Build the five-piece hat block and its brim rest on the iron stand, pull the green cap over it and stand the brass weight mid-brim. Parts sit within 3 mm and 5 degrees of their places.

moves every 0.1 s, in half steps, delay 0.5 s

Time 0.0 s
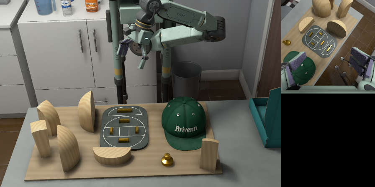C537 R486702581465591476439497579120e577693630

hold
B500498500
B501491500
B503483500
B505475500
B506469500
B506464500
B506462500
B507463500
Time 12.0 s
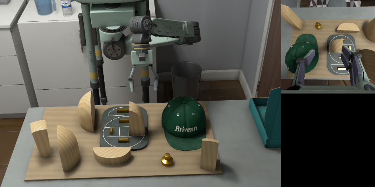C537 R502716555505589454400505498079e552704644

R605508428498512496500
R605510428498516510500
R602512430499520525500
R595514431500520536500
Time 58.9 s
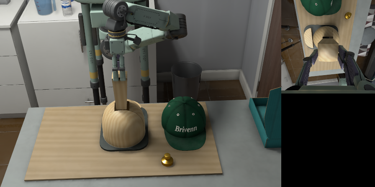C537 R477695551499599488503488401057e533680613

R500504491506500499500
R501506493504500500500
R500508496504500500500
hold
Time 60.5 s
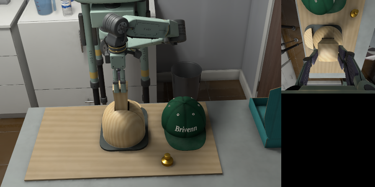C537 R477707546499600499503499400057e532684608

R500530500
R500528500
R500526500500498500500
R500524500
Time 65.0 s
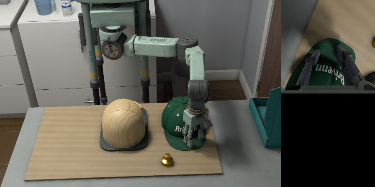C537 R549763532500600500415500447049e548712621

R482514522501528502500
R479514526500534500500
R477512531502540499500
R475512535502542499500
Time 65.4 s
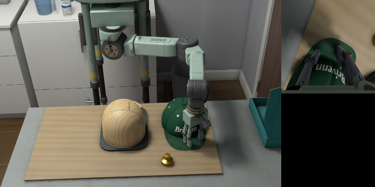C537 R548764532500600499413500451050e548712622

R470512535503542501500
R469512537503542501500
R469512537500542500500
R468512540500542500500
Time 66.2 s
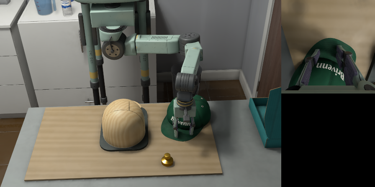C537 R538764544500600499400500502050e551713633

R467512545503542501500
R467512545503542501500
R469512546503544501500
R471512545501542502500e502520530
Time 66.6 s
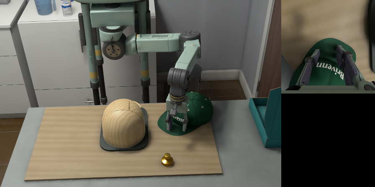C537 R531764554500600499407501536050e553714641

R470512548501544502500
R470512548503544501500
R474512546503542501500
R474512546503544501500e499492538
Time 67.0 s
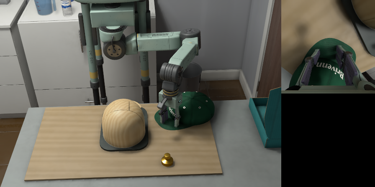C537 R525764561500600499420501560050e553715646

R476512547503544501500e496476542
R477510545503542501500
R477510545503542501500
R480510541503540501500
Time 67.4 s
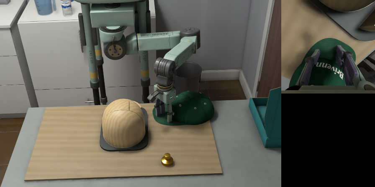C537 R519764572500600499445501584050e553717654

R482510540503538501500
R485510537503534501500
R487510533503528501500
R489510528503524501500
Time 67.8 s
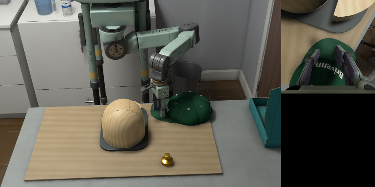C537 R515764580501600499470501595049e553714661

R493510521503518501500
R495510516503512501500
hold
hold
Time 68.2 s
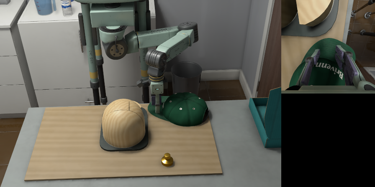C537 R512764587500600499496501600049e552716667

hold
R497494504503502501505
R497478504e497464504
R499468503e492442506
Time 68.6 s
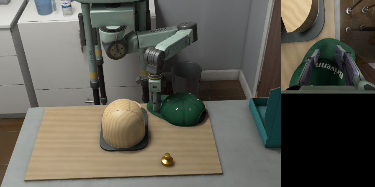C537 R511764590500600499507501600049e552717670

R499468503e494456505
R500482500e496480502
Re499494498
hold
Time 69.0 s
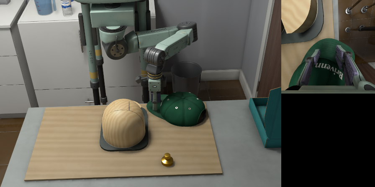C537 R510763591500600499508501600051e552717670

hold
hold
hold
B500498502
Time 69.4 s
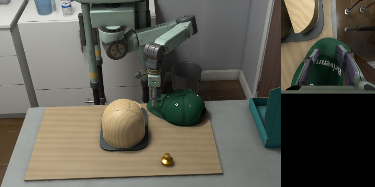C537 R510757591500600500508500600055e550708671

B502492509
B505483518
B507475527
B509469533
B510465538
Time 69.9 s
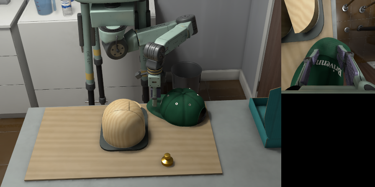C537 R510758591500600500508500600055e551709671

B511464538
B510466536
B509470532
B507476526
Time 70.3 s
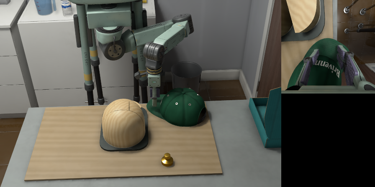C537 R509758592500600500500500600055e543709675

B504485516
B501494508
B497497507
B492492516
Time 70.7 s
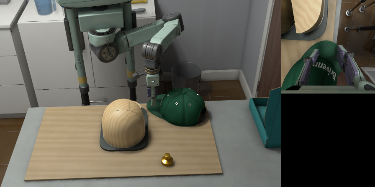C537 R507758592500600500491500600055e535709678

B486483529
B480476541
B476470551
B472464561
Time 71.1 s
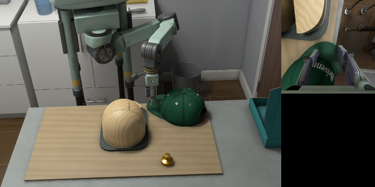C537 R507758593500600500486500599055e529709680

B470460567
B467457572
B467458572
B468458572
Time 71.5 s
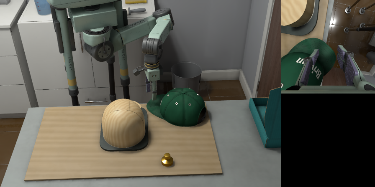C537 R507758605500600500477500597055e523709691

B469458571
B471462565
B473466558
B476470551
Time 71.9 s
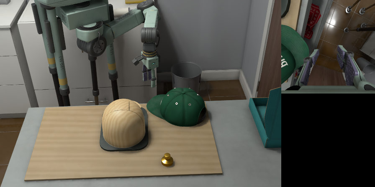C537 R504758630500600500458500591055e503709716

B481476542
B486484530
B492491517
hold
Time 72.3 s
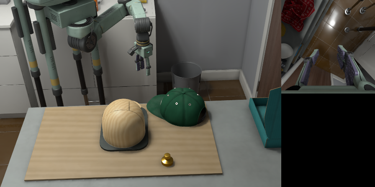C537 R496758653500600500440500580055e476709738

hold
hold
hold
hold
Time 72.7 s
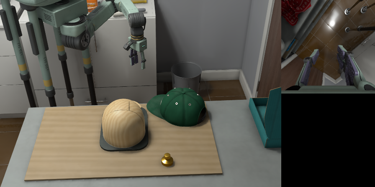C537 R490758666500600500431500573055e458709749

hold
R505502496495490504471
R510504488490480507500
R519506480485466510500
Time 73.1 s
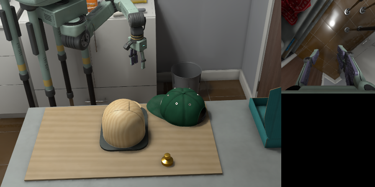C537 R490758666500600500431500572055e457709749

R525508474479454512500
R529510468473446513500
R532510466468442511500
R532510466469440513500
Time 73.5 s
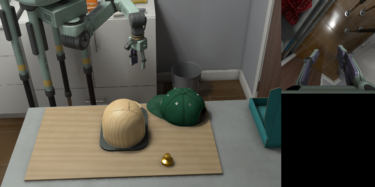C537 R490758665498600498427500569055e457709749

R532510466469440515500
R534510465469442519500
R534510465468444525500
R532510466465446528500
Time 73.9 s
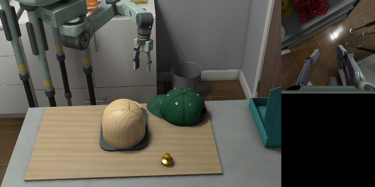C537 R496760659493598479408502539052e458714750

R532508466464450531500
R532508469462454532500
R533508468459454534500
R532508466460456536500
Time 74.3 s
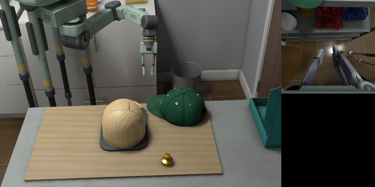C537 R503762651495589455400492496026e455723751

R532508466460458537500
R534510465463460543500
R534510465463462547500
R534508465465468551500
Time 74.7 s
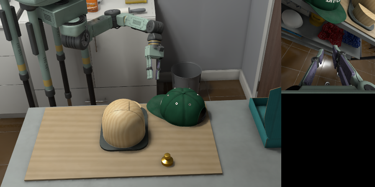C537 R510764644496572431413464467026e453735752

R534508465463474552500
R533508464460478551500
R532508462458480545500
R533506453455482540500
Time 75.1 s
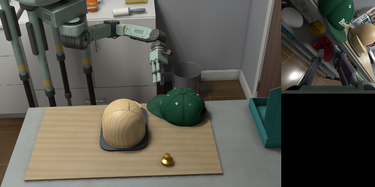C537 R517766637502549413441430459026e449750749

R527506447460484528500
R519504448472488516500
R512500461487494506500
R505500479
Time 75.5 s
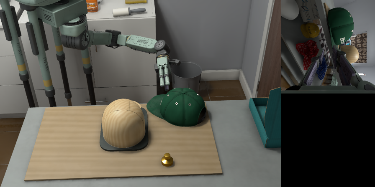C537 R525767629505524403481405476026e450762743

R502500495
R498500501499500498500
hold
hold
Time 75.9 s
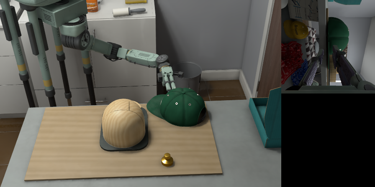C537 R530768618512501401500400499026e449778733

R503498487
R504498476
R506500471500502500500
R506500471
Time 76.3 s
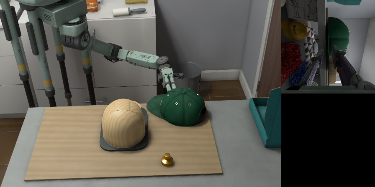C537 R530768617512500401500400500026e450779731

R504500471
R502500477
R503500487
hold
